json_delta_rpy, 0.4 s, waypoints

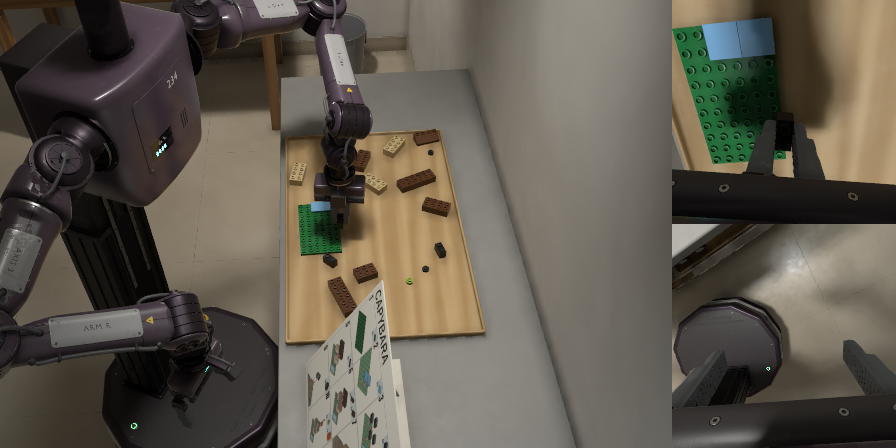R 305 -298 68, 0 0 -100, 0 -100 0, 110. L 376 226 60, 0 0 -100, 96 27 0, 15. Base. Camera 824 -846 1286, -27 63 -73, 93 37 -3

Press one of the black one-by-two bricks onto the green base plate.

{"right": {"position": {"x": 0.2, "y": 0.1, "z": 0.3}}, "left": {"position": {"x": -40.3, "y": 23.9, "z": -7.5}, "rotation": {"roll": 0.0, "pitch": 0.1, "yaw": 10.0}, "grip": 0.00}, "base": {"forward": 0.0, "left": -0.1, "turn_left": 0.0}}
